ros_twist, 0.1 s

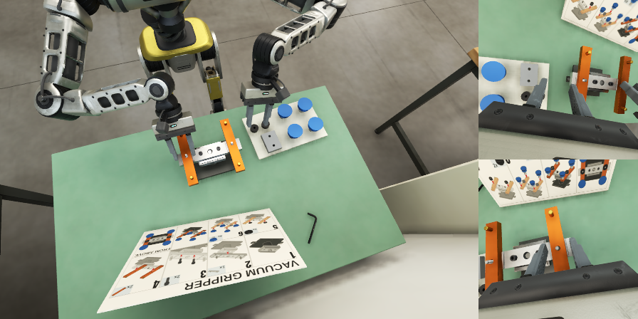R 488 -75 125, 60 -1 -80, -1 -100 0, 43. L 469 167 170, 41 -17 -90, -9 -98 15, 43. Base. Camera 758 -6 762, -30 13 -94, 30 95 4

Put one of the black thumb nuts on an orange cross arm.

right_twist: {linear: {x: 0.005, y: -0.182, z: 0.107}, angular: {x: 0.00, y: 0.06, z: 0.00}}
right_gripper: {position: 0.043}
left_twist: {linear: {x: -0.063, y: 0.028, z: -0.112}, angular: {x: -0.24, y: 0.78, z: 1.36}}
left_gripper: {position: 0.043}
cmd_vel: {linear: {x: 0.000, y: 0.000}, angular: {z: 0.00}}
